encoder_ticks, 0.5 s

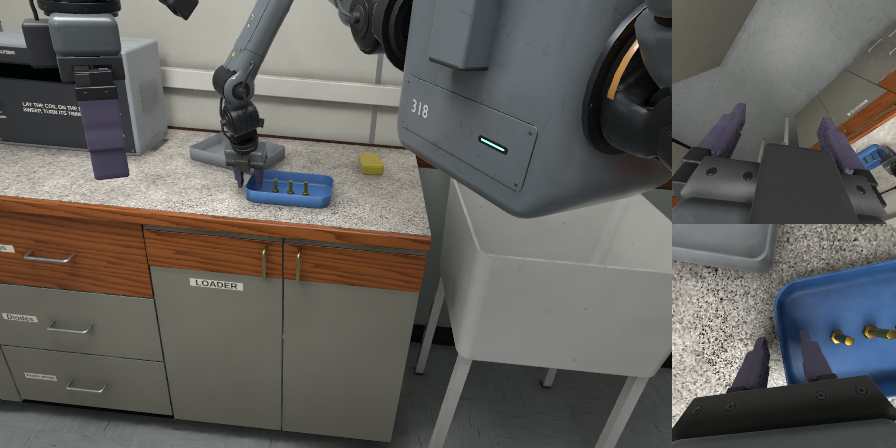R joints -3 106 -60 103 -38 -11 37, 136 -686 887, -17 -30 -94, -87 50 0, 40. L joints 147 -13 -134 88 -28 56 -159, 456 -83 1239, 0 0 -100, 0 -100 0, 94. Torso joints 661. Base. Camera 454 409 1417, -41 -77 -50, -90 43 6
2011,3254,1367,3216,1617,1919,2472,40,3719,1901,525,3053,1725,2688,244,94,661,0,0,2048

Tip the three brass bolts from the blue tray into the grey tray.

2011,3254,1368,3215,1616,1919,2473,0,3719,1901,525,3053,1725,2688,244,94,661,0,0,2048
